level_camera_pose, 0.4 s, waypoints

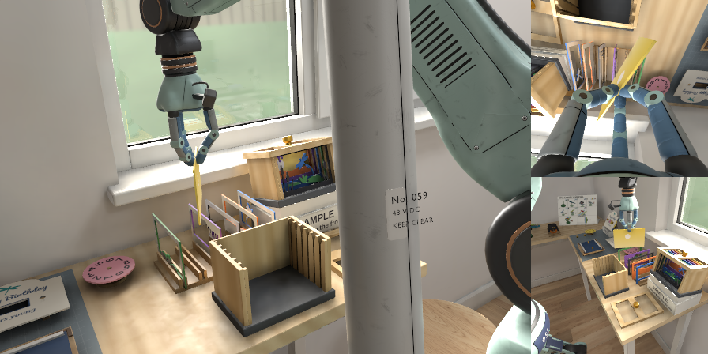R -145 217 748, 3 100 1, -99 3 -13, 0, tips 0 -9 147, 6 4 146, -6 4 146. Base. Camera 461, -2 33 94, 100 6 0
R464554437503600501401503487000t500500500i500500500m500500500 B500500500

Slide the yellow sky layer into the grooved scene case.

R476554431504600499408504540005t500515492i483489488m517489487
